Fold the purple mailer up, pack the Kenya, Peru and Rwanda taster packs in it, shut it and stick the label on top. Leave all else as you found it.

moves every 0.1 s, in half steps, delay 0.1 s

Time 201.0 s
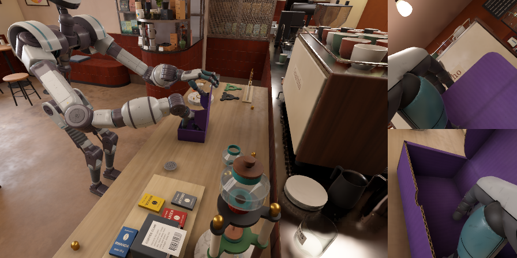C535 R498673483501600500577499564052t522507652i522603654m509554591e371630443 L520616496582556485452580535074t521489653i530395655m506395654e418643614

L508520497496500479500
hold
hold
hold
L509510495
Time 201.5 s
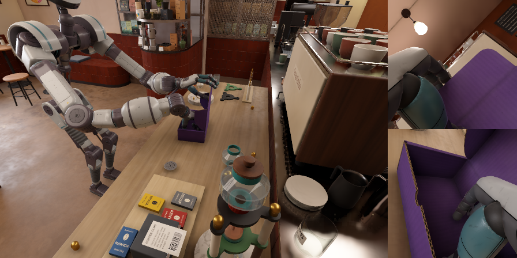C535 R498673483501600500577499564052t522507652i522603654m509554591e371630443 L520617496588545484462586534074t521489653i530395655m506395654e415647614

hold
hold
L511510495
hold
hold
L509510495
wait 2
Li500516500m500513501
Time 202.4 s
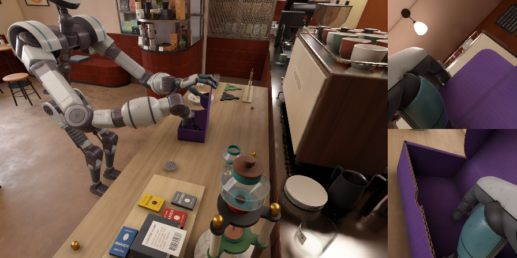C535 R498673483501600500577499564052t522507652i522603654m509554591e371630443 L520617495588545484462586533074t521489653i530395655m506395654e415647613

Li502509502m498509503
Li502520498m500519496
Li503520497m501519494
Li503520497m501518494
Li502519495m501517492
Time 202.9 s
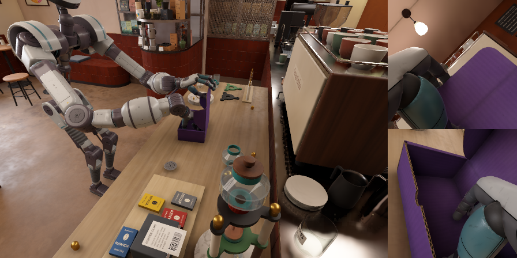C535 R498673483501600500577499564052t522507652i522604654m509554591e371630443 L520616496588545484462586533052t521490653i533416653m506420650e415647613

Li500519494m501517491
Lm501516490
Lt500498500i499509497m500515489
Li499504499m500514489
Lm500513488
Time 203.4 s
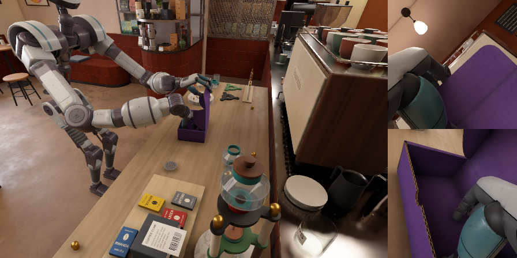C535 R498673483501600500577500564051t522507652i522604654m509554591e371630443 L520617495587546484461586533033t521490653i534432648m508441637e415647613

hold
Li500502499
Lm500507493
Lm500506494
hold
L512516497499500496500t500498500
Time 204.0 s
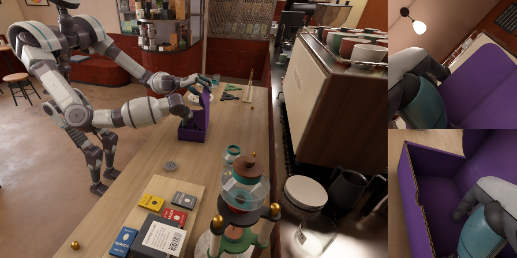C535 R498673483501600500577500564051t522507652i522604654m509554591e371630443 L520617495587546484461586534030t521490653i533435647m507446633e415646613

L512518497499500492500
L510518499497500490500
L510520499497500488500
L512520499497500488500
L512520497497500488500
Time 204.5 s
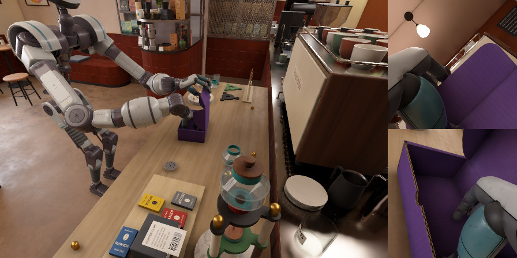C535 R498673483501600500577500564051t522507652i522604654m509554591e371630443 L519617495590541484466588533029t520490652i533435647m507446633e413649613

L512522499496500483500e486514502
L510524499496500479500e484518502
L510530499495500475500e480522500
L510536499495500475500
L510540499495502477500
